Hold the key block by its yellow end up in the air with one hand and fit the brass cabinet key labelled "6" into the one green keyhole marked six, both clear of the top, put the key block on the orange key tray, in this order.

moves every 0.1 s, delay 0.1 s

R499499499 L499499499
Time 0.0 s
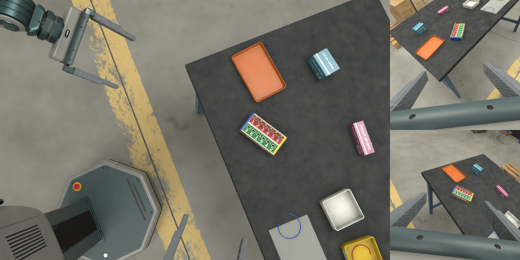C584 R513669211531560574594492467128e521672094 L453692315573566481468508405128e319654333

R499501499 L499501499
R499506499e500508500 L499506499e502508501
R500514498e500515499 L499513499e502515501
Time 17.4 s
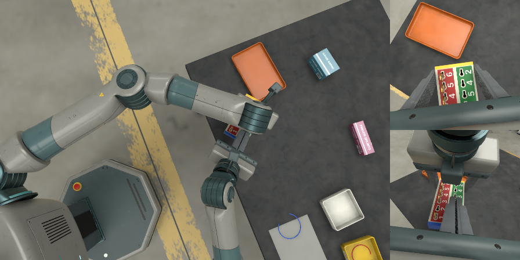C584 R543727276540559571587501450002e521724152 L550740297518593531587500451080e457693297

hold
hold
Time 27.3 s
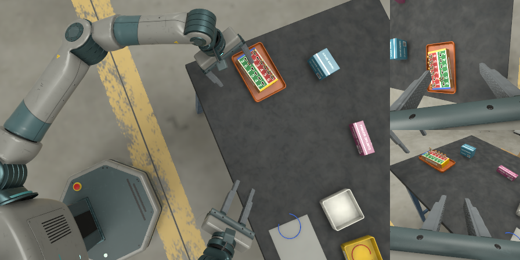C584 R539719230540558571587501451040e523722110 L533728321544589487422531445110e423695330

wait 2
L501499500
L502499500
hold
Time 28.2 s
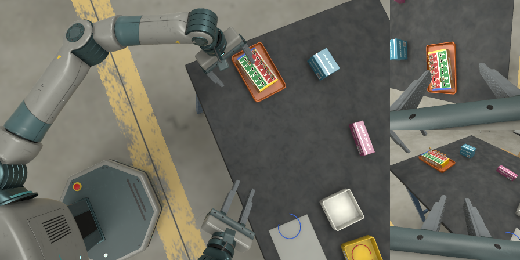C584 R539719230540558571587501451040e523722110 L534728321544589487422531445110e423694330

hold
hold
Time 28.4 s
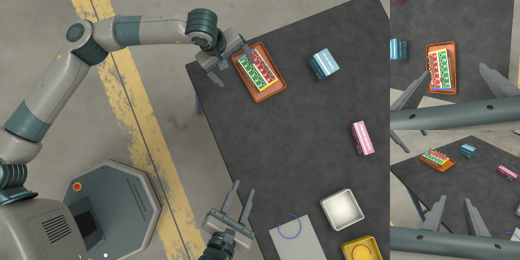C584 R539719230540558571587501451040e523722110 L534728321544589487422531445110e423694330

hold
hold
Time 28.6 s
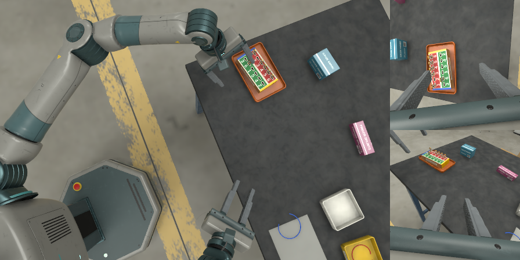C584 R539719230540558571587501451040e523722110 L534728321544589487422531445110e423694330

hold
hold
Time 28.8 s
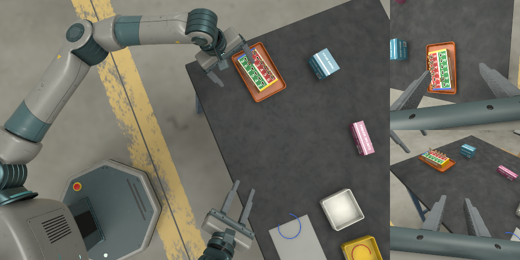C584 R539719230540558571587501451040e523722110 L534728321544589487422531445110e423694330

done
